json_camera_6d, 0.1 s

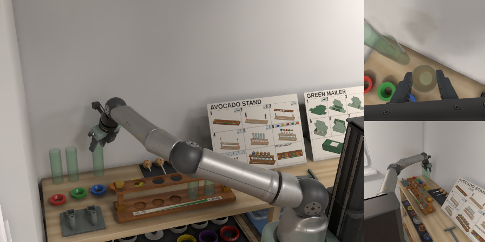R -321 95 1644, -42 62 66, 63 -33 70, 41. Base. Camera 985, 3 -89 -45
{"arm": {"position": [-0.321, 0.095, 1.644], "rotation": [-0.658, -0.709, 0.251, 0.627, -0.332, 0.705], "gripper": 0.041}, "base": [0.000, 0.000, 0.000]}

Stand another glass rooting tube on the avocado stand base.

{"arm": {"position": [-0.287, 0.078, 1.617], "rotation": [-0.695, -0.689, 0.207, 0.571, -0.353, 0.741], "gripper": 0.033}, "base": [0.000, 0.000, 0.000]}
